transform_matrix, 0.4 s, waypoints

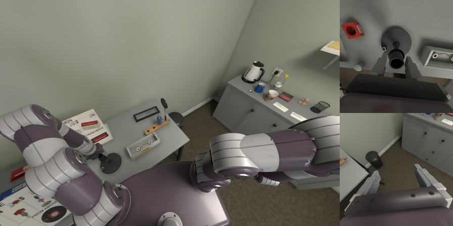R 143 -462 312, 67 -38 -64, -41 -91 10, 94. L 354 351 168, 1 0 -100, 30 -95 0, 50. Base. Camera 13 -20 922, 59 -16 -79, -27 -96 0
right matrix: 0.622 -0.413 0.666 0.143 -0.197 -0.905 -0.377 -0.462 0.758 0.103 -0.644 0.312; gripper: 0.094
left matrix: 0.953 0.301 0.008 0.354 0.301 -0.953 -0.001 0.351 0.007 0.003 -1.000 0.168; gripper: 0.050
base: 0.000 0.000 0.000

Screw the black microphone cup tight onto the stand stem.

left matrix: 0.954 0.300 0.007 0.354 0.300 -0.954 -0.002 0.350 0.006 0.004 -1.000 0.168; gripper: 0.015
